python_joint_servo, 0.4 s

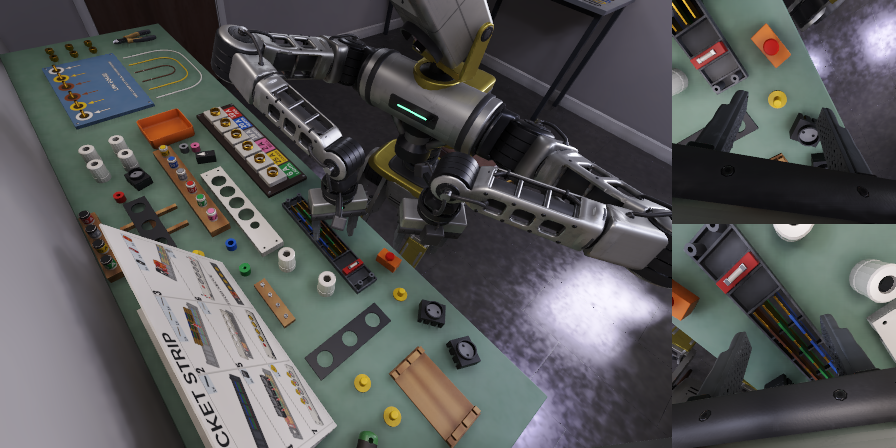R joints 107 15 -105 110 101 -74 39, 347 1 94, 2 2 -100, 79 -61 0, 66. L joints 113 55 -100 134 110 -85 -66, 289 165 146, -7 -5 -100, -59 81 0, 66. Torso joints 390. Base. Camera 720 251 696, -51 -34 -79, -64 76 9
right.servo_j([1.865, 0.268, -1.832, 1.928, 1.762, -1.290, 0.683])
right.gripper.move(0.066)
left.servo_j([1.964, 0.954, -1.743, 2.341, 1.920, -1.488, -1.154])
left.gripper.move(0.066)
torso.move(0.390)
base.move(0.000, 0.000, 0.000)

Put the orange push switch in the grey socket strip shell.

right.servo_j([1.950, 0.597, -1.943, 2.153, 1.707, -1.260, 1.211])
left.servo_j([1.791, 0.777, -1.775, 2.322, 1.810, -1.423, -1.524])
